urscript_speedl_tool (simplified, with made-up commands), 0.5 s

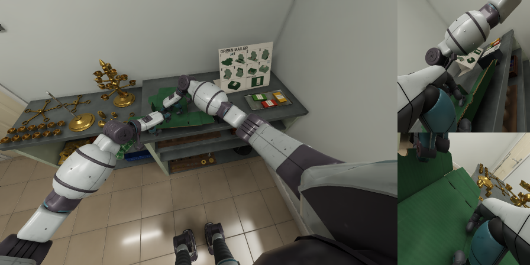R -178 683 613, -2 100 2, -99 -1 -14, 30, tips 30 24 135, 24 94 137, 8 54 93. L -193 598 446, 19 91 37, -62 40 -68, 28, tips 24 -24 133, 25 -91 135, 9 -54 93. Base. Camera 691, 0 83 56, 100 0 0

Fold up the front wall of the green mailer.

right: speedl(in_tool([0.089, -0.061, -0.045, 0.00, -0.01, -0.03]), a=5)
right: rq_move(191)
right: set_thumb([-0.012, 0.005, -0.005])
right: set_index([0.002, -0.007, -0.007])
right: set_middle([0.000, 0.000, 0.000])
left: speedl(in_tool([-0.032, 0.080, -0.071, -0.01, -0.09, -0.04]), a=5)
left: rq_move(199)
left: set_thumb([0.001, -0.002, 0.001])
left: set_index([0.000, 0.000, 0.000])
left: set_middle([0.000, 0.000, 0.000])
set_base([0.000, 0.000, 0.000])
